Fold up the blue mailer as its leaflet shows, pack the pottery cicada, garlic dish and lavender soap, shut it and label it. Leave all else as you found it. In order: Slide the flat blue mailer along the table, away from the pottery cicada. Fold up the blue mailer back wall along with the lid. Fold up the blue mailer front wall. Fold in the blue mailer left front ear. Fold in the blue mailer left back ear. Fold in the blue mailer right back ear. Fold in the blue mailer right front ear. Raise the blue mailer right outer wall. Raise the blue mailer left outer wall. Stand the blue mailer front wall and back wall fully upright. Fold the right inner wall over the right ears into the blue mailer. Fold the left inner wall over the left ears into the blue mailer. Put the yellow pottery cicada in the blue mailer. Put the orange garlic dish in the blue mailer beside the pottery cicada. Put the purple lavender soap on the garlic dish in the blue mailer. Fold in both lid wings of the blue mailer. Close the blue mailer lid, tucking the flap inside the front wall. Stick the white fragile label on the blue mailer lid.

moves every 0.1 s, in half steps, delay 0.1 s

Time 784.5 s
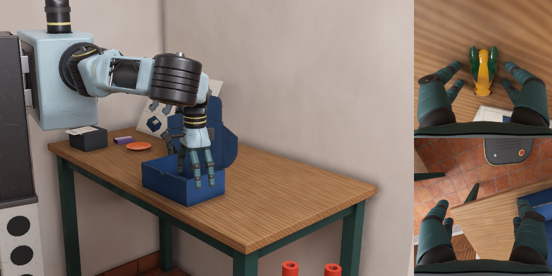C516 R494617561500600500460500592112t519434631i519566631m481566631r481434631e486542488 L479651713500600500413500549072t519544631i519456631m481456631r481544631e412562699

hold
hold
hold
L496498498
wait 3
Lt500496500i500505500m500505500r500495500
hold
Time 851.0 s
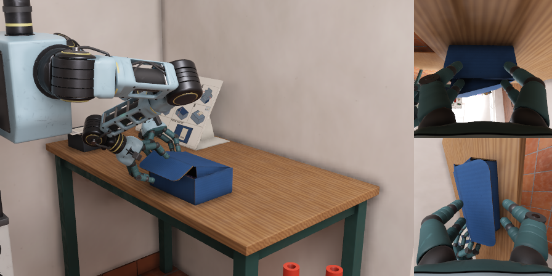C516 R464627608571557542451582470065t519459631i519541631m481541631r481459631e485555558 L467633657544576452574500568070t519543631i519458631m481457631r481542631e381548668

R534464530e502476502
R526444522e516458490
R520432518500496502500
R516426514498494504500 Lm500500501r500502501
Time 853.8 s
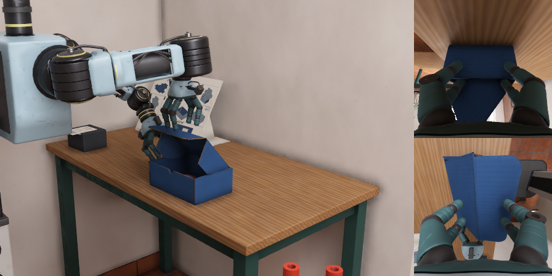C516 R484597624499600500426500433065t519459631i519541631m481541631r481459631e492538548 L467633657544576452573500568070t519543631i519458631m481457631r481543631e381549668

Lr500504500
hold
hold
R502500500
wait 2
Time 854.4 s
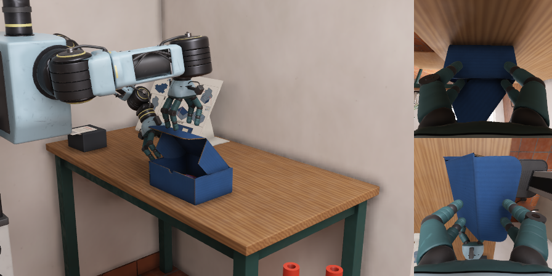C516 R484597624500600501426500433065t519459631i519541631m481541631r481459631e493538547 L467633657544576452573500568070t519543631i519458631m481457631r481543631e381549668

hold
R494518494t500505500i500495500m500495500r500505500
R488534488500500498500t500507499i500489499m500489499r500511499 Lr500505500
R486544488504500494500t500504500i500496500m500496500r500504500
R490544490508500490500t500510499i500486498m500486498r500514498
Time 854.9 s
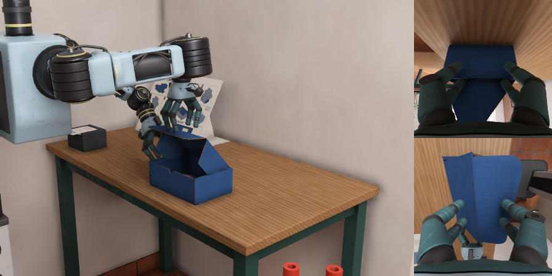C516 R483600623500600500426500433058t519463631i519537631m481537631r481463631e493539547 L467633657544576452573500568070t519543631i519458631m481457631r481543631e381549668

R494536494516500482500t500499500i500502500m500502500r500498500
R498526496522500474500 Lr500504500
R498520496528500470500t500495501m500507501r500494501
R500518498530500468500m500505501
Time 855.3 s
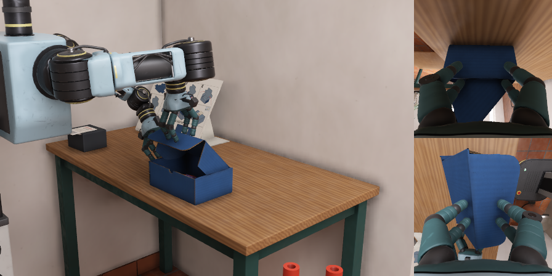C516 R482606622510599508427513433051t519466630i519533631m481533631r481467630e494540544 L467633657544576452573500568070t519543631i519458631m481457631r481544631e381549668

R500520500530500468500
R504524504528500470500 Lr500503500
R508530508520500478500 Lm500499500
R514536514
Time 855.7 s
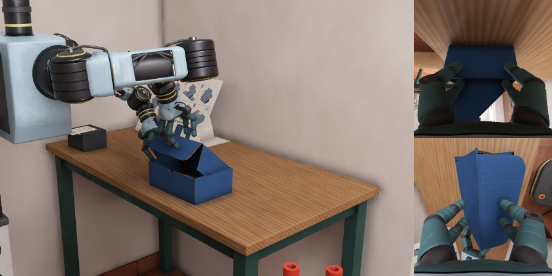C516 R483609622528593525431537438056t519463631i519536631m481538631r481464631e496540540 L467633657544576452573500568070t519543631i519458631m481457631r481544631e381549668

R520544518500500502500m500499500
R522544520492500510500i500499501e492520520 Lr500501500
R516532514m500497500e494512514
R510518508
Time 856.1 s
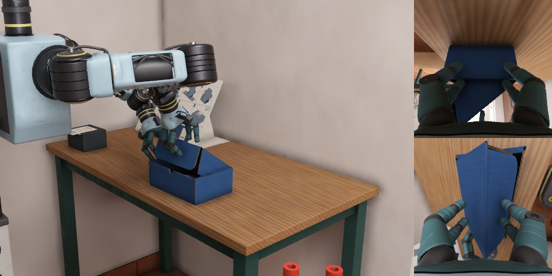C516 R485616625530592527432540439058t519463631i519538631m481539631r481464631e496543542 L467633657544576452573500568070t519543631i519458631m481457631r481545631e381549668

Rm500496500
Ri500496501m500495500 Lr500500501
Rm500494500
Ri500495500
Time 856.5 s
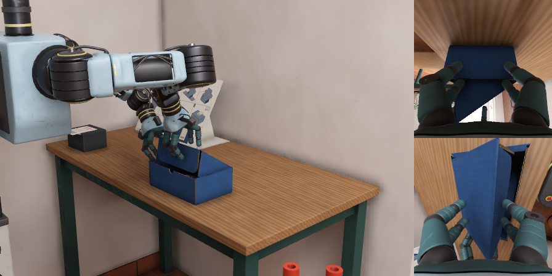C516 R486618626528593525431538438059t519463631i519539631m481539631r481464631e495544543 L467633657544576452573500568070t519543631i519458631m481457631r481545631e381549668

Lr500498500
R500502502498500502500m500494499 Lm500501500
R504512502490498512500
R506522504482496520500 Lr500497501
